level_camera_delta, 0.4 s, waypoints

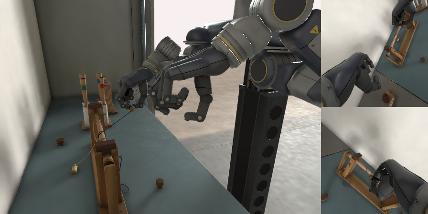R -97 219 603, -19 97 -18, -81 -26 -53, 2, tips 18 34 106, 18 57 108, 7 45 63, -10 43 56, -22 42 51. L 27 149 357, -20 97 -13, 95 16 -27, 15, tips 17 -26 106, 17 -68 108, 6 -43 74, -10 -40 66, -22 -39 60. Base. Camera 449, 0 33 94, 100 0 0

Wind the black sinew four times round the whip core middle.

R531592518494510509498t499507497i502490494m500500500r501499500l500500500 L500500500500500500501t500501500i500499500m500501499r500500500l500500500 B500500500
